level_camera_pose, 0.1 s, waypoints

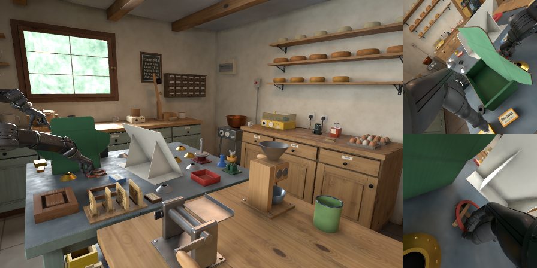R -610 471 1179, 0 100 0, 75 0 67, 4, tips 13 31 105, 20 48 105, 5 48 105, -9 35 48, -18 35 44. L -899 244 1273, 0 100 0, -87 0 -49, 60, tips 13 11 103, 13 -88 104, 5 -37 65, -9 -33 59, -18 -33 52. Base. Camera 491, 0 20 98, 100 -2 0
R347618545500600500575500567004t500500500i500500500m500500500r500500500l500500500 L275561568500600500413500451060t500500500i500500500m500500500r500500500l500500500 B500500500

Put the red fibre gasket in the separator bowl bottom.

R347618545500600500575500567000t501511496i499495498m500496498l500499501 L275561568500600500413500451061i501499500m500500498r500500498l500500499
